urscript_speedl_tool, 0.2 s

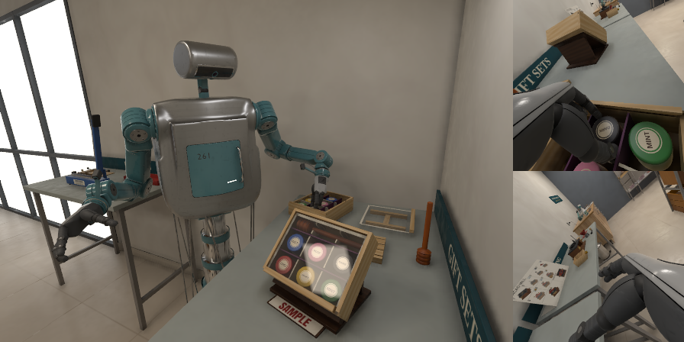R -415 291 558, 74 17 -65, -66 27 -70, 96, tips 15 -12 123, 21 106 124, 4 106 125. L 221 449 1036, -25 97 -2, 3 2 100, 33, tips 15 -12 124, 15 -75 126, 7 -44 64. Base. Camera 499, -1 26 97, 100 5 0

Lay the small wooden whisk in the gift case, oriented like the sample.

speedl(in_tool([0.000, 0.000, 0.000, 0.00, 0.00, 0.00]), a=5) # right
rq_move(0) # right
set_thumb([0.000, 0.000, 0.000]) # right
set_index([0.000, 0.000, 0.000]) # right
set_middle([0.000, 0.000, 0.000]) # right
speedl(in_tool([0.006, 0.004, -0.014, 0.00, 0.00, 0.00]), a=5) # left
rq_move(168) # left
set_thumb([0.000, 0.000, 0.000]) # left
set_index([0.000, 0.000, 0.000]) # left
set_middle([0.000, 0.000, 0.000]) # left
set_base([0.000, 0.000, 0.00])
